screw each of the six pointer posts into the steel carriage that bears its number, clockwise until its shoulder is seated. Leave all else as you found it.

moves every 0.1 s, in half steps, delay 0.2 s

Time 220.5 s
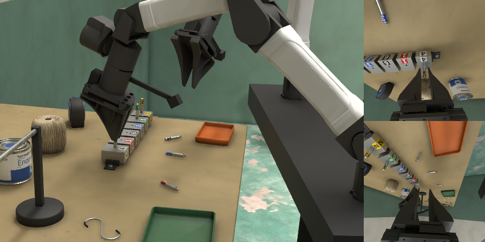C518 R508579556468579448583497444024 L470597519469595500508503400017

L498510499497556501500
L497510501494604504500
L497510503492620503500
L499506508492628503500
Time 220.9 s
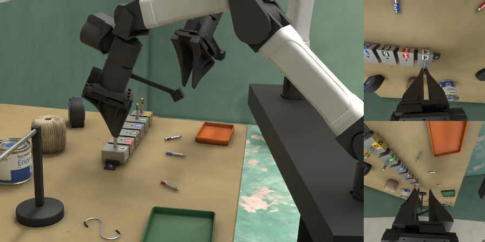C518 R508579556468579448583497444024 L470597520469595509472500404007

L503502514491630505500
L502502512491626505500
L502502510492604503511
L500506509497532503500
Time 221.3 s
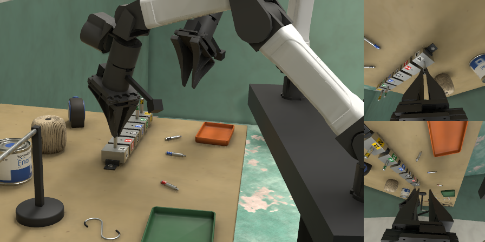C518 R508579556468579448583497444024 L470597520480595524414495449007

L499508506502448501500
L499508502505396498500
L501498498508380497500
L498492495510372498500
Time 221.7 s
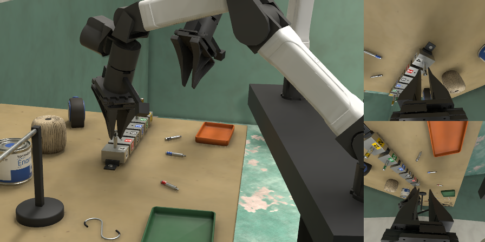C518 R508579556468579448583497444024 L470598521477595521423495437018

L495488491510372498500
L497484492511374500500
L493486495508394501482
L494496498504470502500
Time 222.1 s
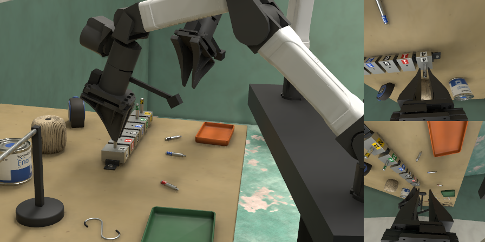C518 R508579556468579448583497444024 L470598520469595500508503400018

L496502500499556502500
L495504502496604505500
L494504504493622506500
L498500510493626506500
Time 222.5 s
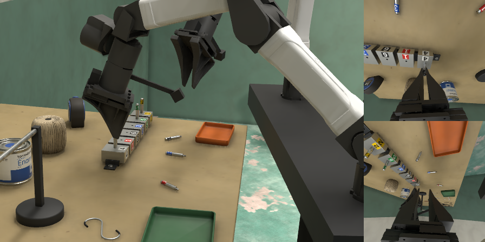C518 R508579556468579448583497444024 L470597520470595509471500404007

L498498514493630506500
L499496513493624506500
L499496513495606507511
L500500511498532504500
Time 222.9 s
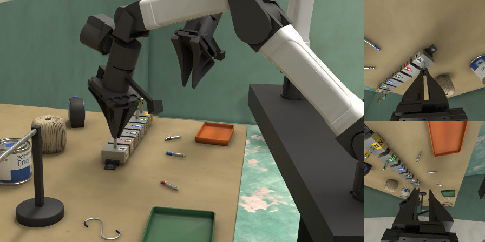C518 R508579556468579448583497444024 L470598520481595523414495449007

L499504508502448501500
L499506506505394498500
L500504500508378497500
L499498493511374496500
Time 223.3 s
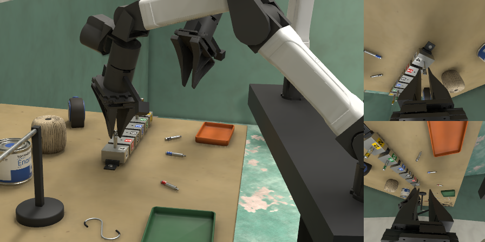C518 R508579556468579448583497444024 L470598521476595521424495436018

L497492488510372498500
L496490489510376498500
L495490491509396500482
L493496497504470502500
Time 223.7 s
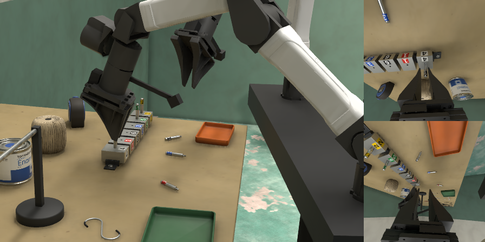C518 R508579556468579448583497444024 L470598520470595502498502400018

L496506498497556501500
L496506498492608503500
L500504500489622504500
L502496505491628505500
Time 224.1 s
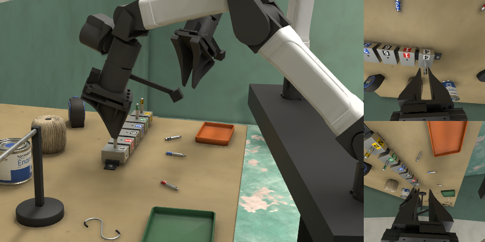C518 R508579556468579448583497444024 L470598520470595510471501404015

L502488512493626506500
L502486512493622506500
L502486512493606506511
L501490507496534505500
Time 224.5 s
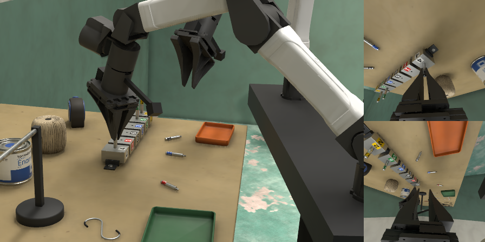C518 R508579556468579448583497444024 L470599521481595524415496448007

L500494504501448503500
L499498502506394501500
L500494500507376499500
L497484497509374500500
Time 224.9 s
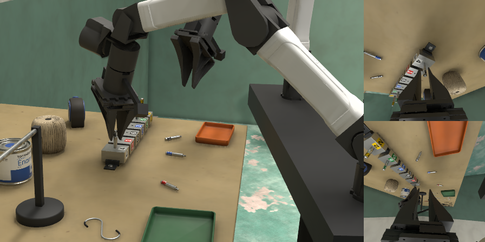C518 R508579556468579448583497444024 L470600520476595518431496428018

L494478493511374500500
L494478498513376501500
L494478499510388502500
L493482497506428502500
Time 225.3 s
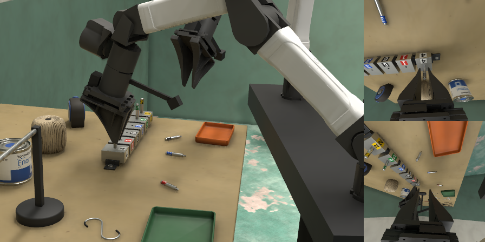C518 R508579556468579448583497444024 L470599519470596502499502400018

L492490494501468503500
hold
L498502495
hold
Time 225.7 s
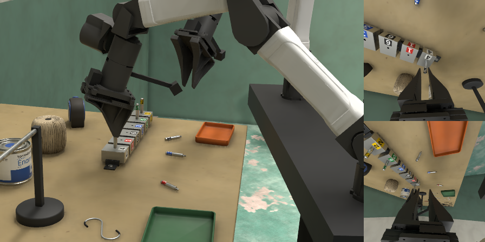C518 R508579556468579448583497444024 L470596520470595495530505405018

hold
L499508497497544501482
L500512500495590502500
L501510503492618503500
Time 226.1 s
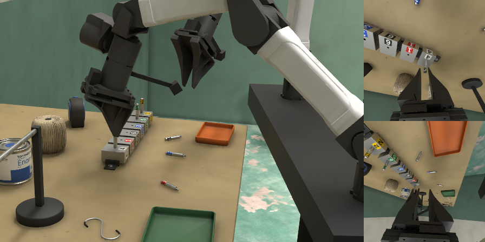C518 R508579556468579448583497444024 L470596519469595499512503401007

L498510504492624503500
L497506501492626503500
L499502502491628505500
L499502502491622505500
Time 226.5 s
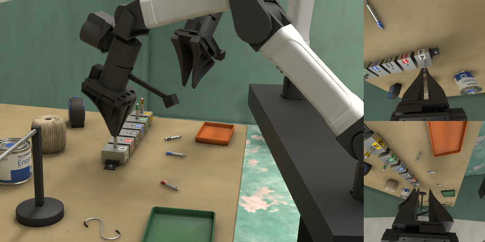C518 R508579556468579448583497444024 L469597520473595517442498419007

L498502499491604505511
L497504497494526504500
L494508493497444501500
L497508492503392497500
